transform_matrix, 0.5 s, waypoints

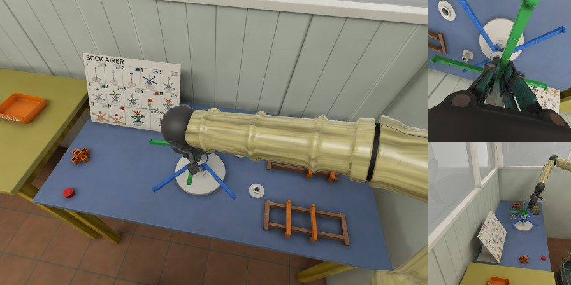R 634 -152 977, 35 6 -93, -15 99 0, 11. Camera 273 -302 1552, 58 14 -80, 25 -97 1
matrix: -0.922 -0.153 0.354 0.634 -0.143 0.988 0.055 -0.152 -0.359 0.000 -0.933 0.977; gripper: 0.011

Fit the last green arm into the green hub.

matrix: -0.924 -0.145 0.354 0.633 -0.136 0.989 0.050 -0.152 -0.358 -0.003 -0.934 0.962; gripper: 0.000
